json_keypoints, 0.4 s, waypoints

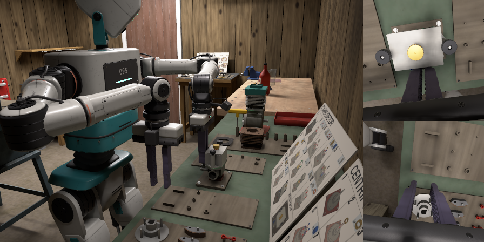R 385 -215 95, 0 0 -100, 100 3 0, 29. L 428 22 72, 0 0 -100, 2 -100 0, 7. Base. Camera 732 -863 480, -38 88 -28, 92 39 -3
{"right": {"points": [384.5, -215.0, 215.4, 360.5, -215.7, 95.3, 409.2, -214.4, 95.5]}, "left": {"points": [428.0, 22.1, 192.4, 428.5, 8.8, 72.4, 427.9, 35.5, 72.4]}, "base": [0.0, 0.0, 0.000]}

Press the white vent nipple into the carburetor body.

{"right": {"points": [384.7, -215.1, 215.6, 360.8, -215.8, 95.5, 409.4, -214.4, 95.7]}, "left": {"points": [427.9, 21.9, 183.2, 428.4, 12.1, 63.2, 428.0, 32.1, 63.3]}}
